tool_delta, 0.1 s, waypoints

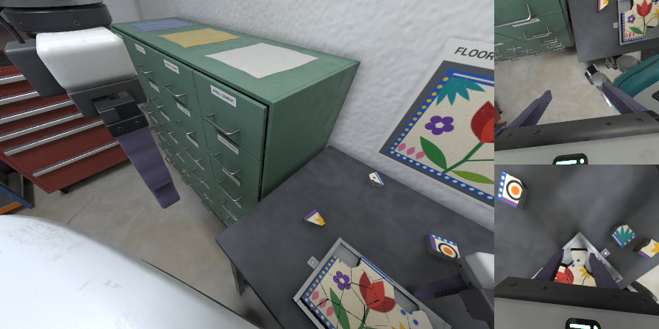R 354 448 26, -1 100 0, -18 0 -98, 64. L -144 193 182, 0 100 0, 63 0 -77, 128. Base. Camera 500, 0 72 69, 100 0 0

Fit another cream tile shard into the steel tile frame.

R505434494498496425500 L500499500500500499500 B500500500
